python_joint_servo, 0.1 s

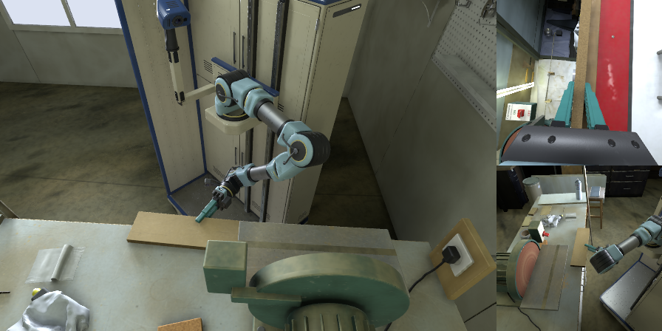R joints 5 86 -21 140 59 -93 -41, 395 -484 12, 29 -96 0, 0 0 -100, 19. Torso joints 724. Camera 918 -756 842, -52 49 -70, 67 74 2
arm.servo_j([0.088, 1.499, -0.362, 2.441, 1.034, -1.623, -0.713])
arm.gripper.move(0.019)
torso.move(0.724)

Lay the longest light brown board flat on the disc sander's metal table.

arm.servo_j([0.082, 1.480, -0.369, 2.460, 1.037, -1.628, -0.709])
arm.gripper.move(0.000)
